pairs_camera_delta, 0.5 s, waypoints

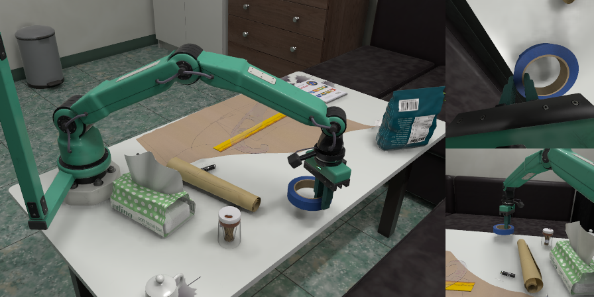R 242 128 1070, 0 85 52, -47 -46 75, 18. Camera 1230, 0 -85 -53

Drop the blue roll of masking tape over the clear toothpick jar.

position x=-63 y=-46 z=-73 rotation rx=+0.0 ry=+0.0 rz=+0.1 grip=-18
